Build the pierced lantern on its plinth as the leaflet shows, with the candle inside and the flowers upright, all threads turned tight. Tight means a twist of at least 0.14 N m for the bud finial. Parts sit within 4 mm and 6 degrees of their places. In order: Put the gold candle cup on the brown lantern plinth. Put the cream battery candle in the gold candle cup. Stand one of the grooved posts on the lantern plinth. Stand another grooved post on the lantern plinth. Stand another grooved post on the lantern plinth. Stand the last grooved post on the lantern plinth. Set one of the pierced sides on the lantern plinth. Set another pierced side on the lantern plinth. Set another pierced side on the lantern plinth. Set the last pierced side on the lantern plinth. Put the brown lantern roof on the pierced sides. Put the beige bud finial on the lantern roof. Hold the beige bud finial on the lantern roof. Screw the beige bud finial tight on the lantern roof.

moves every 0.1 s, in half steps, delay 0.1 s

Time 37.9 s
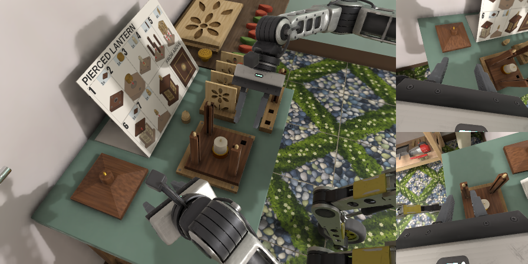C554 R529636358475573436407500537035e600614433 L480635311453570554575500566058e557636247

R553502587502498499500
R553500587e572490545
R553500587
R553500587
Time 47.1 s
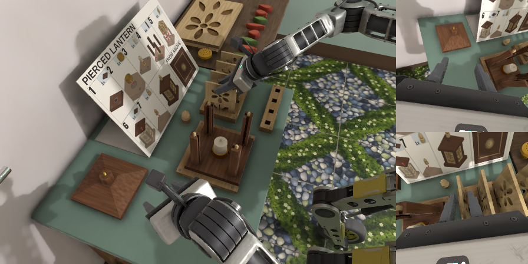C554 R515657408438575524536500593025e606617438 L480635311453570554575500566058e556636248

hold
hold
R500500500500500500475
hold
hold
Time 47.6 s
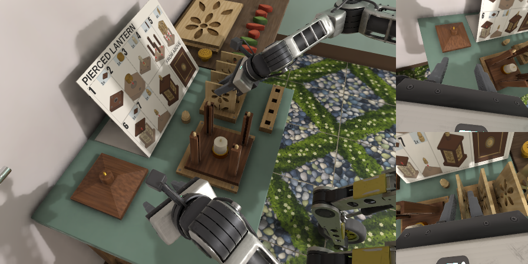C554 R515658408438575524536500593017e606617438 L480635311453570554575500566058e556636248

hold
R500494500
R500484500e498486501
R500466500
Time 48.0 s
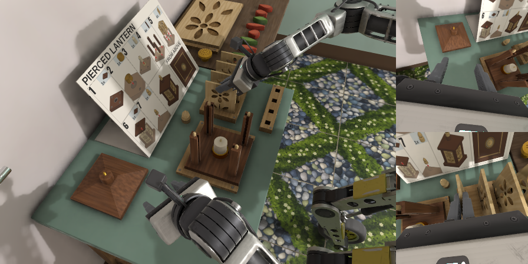C554 R515657408438575524536500593005e606617438 L480635311453570554575500566058e556636248

R500448500
R500426500
R500406500
R500398500
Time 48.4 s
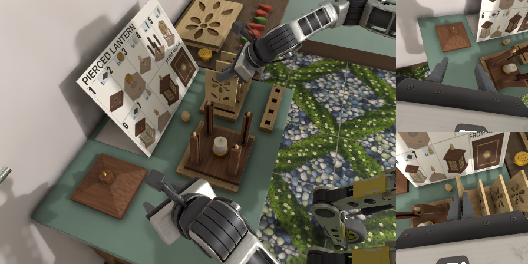C554 R515643408438575524536500593005e606611439 L480635311453570554575500566058e557636248

R501396498
R500402492
R498416480
R494438458
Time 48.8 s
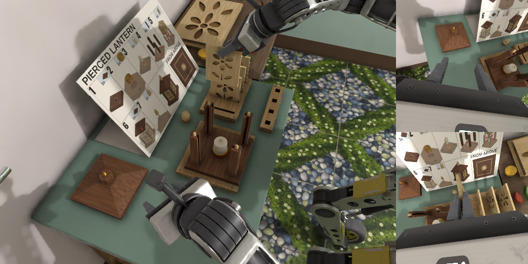C554 R515621406438575524536500593005e603601438 L481635311453570554575500566058e557636248

R489462434e461470463
R486480414e453474450
R486492404
R485498397
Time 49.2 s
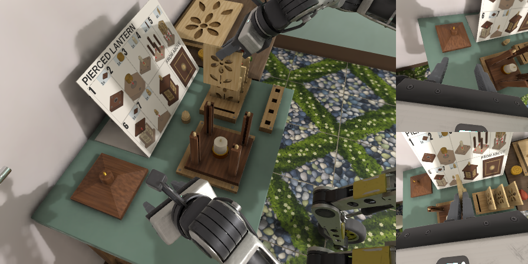C554 R513614391438575524536500593005e595595429 L481635311453570554575500566058e557636247

R485498397
R488498396
R486498395
R487502406
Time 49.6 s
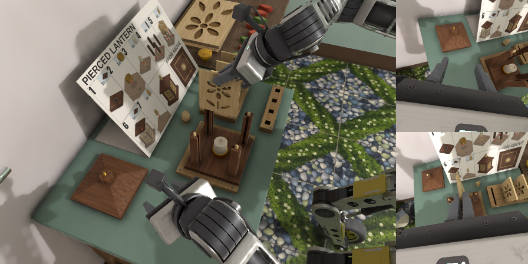C554 R510613367438575524536500593005e585592414 L480635311453570554575500566058e556636248

R489510426
R494516452
R497518476
R499514491
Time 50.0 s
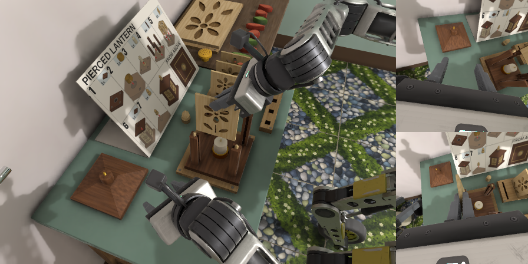C554 R508616353438575524536500593005e579591400 L480635311453570554575500566058e556636248

hold
hold
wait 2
R500504500
R500510500
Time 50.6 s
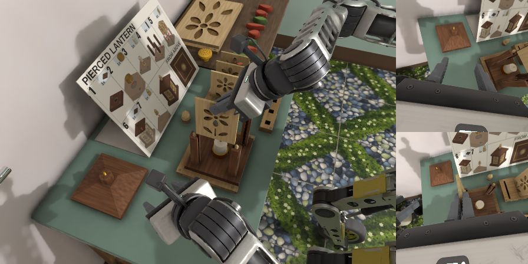C554 R508617352438575524536500593005e579592399 L480635311453570554575500566058e556636248

R500516500
R500518500
R500518500
R500512500
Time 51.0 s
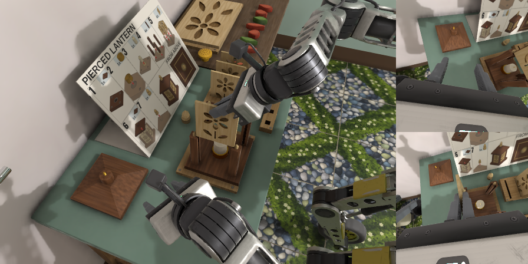C554 R508620352438575524536500593005e579594399 L480635311453570554575500566058e556636248

R500508500
hold
hold
hold
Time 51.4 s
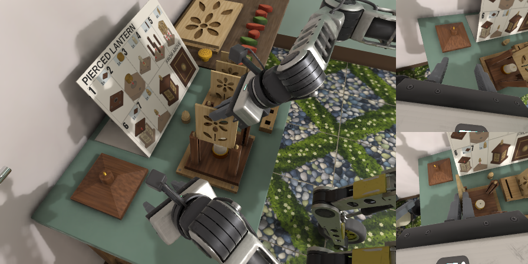C554 R508622352438575524536500593005e579595400 L480635311453570554575500566058e556636248

R500510500
R500522500
R500540500
R500556500
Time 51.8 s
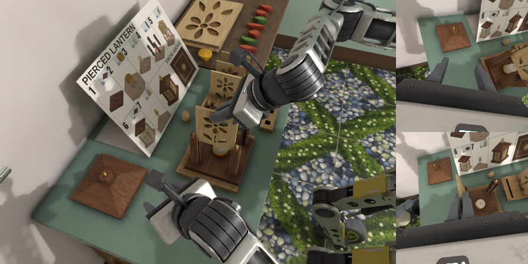C554 R508625352438575524536500593005e579596400 L480635311453570554575500566058e556636248

R502566501
R500568500
R500570500
R500568500
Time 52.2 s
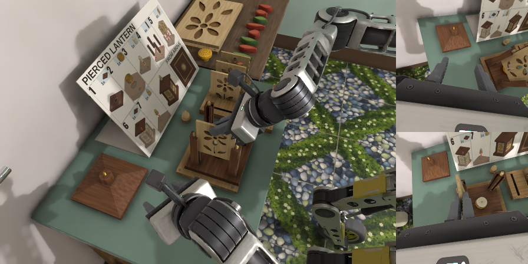C554 R508638352438575524536500593005e579604401 L480635311453570554575500566058e556636248

R500558500
R500544500
R501528498
R501514498
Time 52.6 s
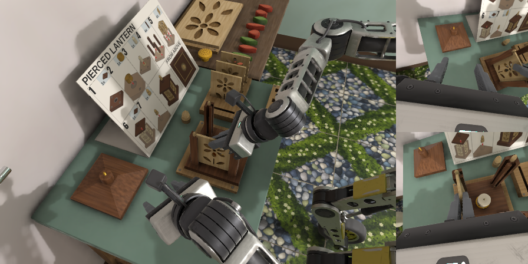C554 R508651352438575524536500593005e580610401 L480635311453570554575500566058e556636248

hold
R502502501
hold
hold
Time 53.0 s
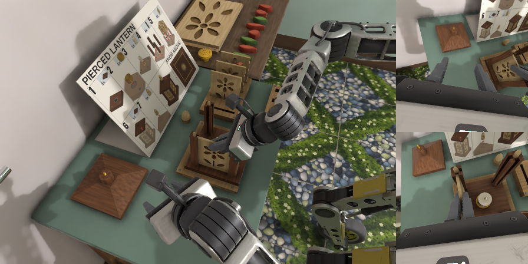C554 R508653352438574524536500593005e580611401 L480635311453570554575500566058e556636248

R500504500500500500521
hold
hold
hold
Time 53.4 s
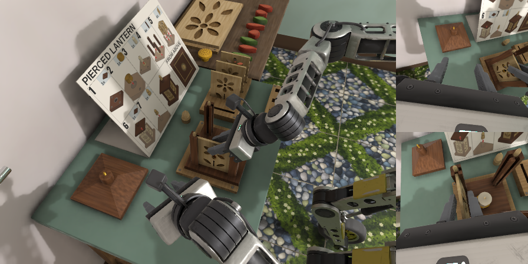C554 R508653352438574524536500593026e580611401 L480635311453570554575500566058e556636248

R500496500
R502486499
R505474497
R507454498
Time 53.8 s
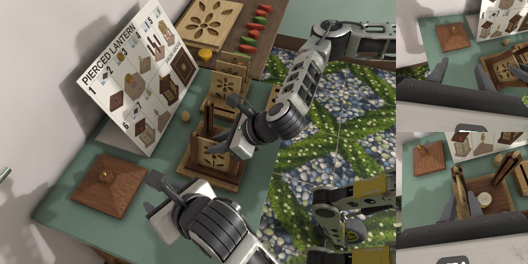C554 R509651352438574524536500593026e580611401 L480635311453570554575500566058e556636248

R510438501
R515442519
R516458545
R516482572
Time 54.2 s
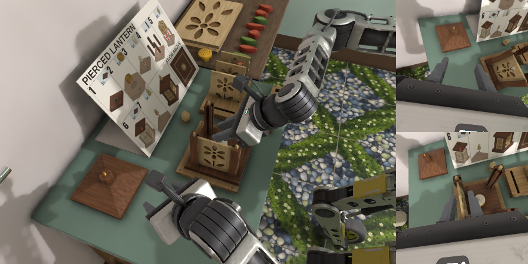C554 R511640355437574524536500593026e580605404 L480635311453570554575500566058e556636248

R516500591
R518508600
R517510601
R516510603
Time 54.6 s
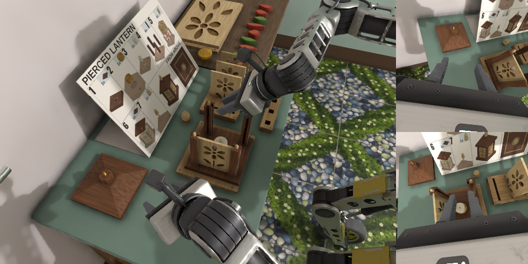C554 R514639372437574524536500593026e588605420 L480635311453570554575500566058e556636248

R516508603
R517508601e561498560
R517510601
R517510601
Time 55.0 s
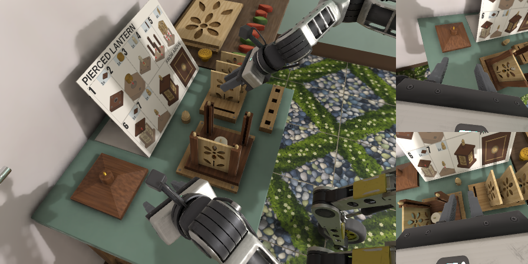C554 R518641398437574524536500593026e601606435 L480635311453570554575500566058e557636248

R515514595
R509526574
R503540553
R495554530
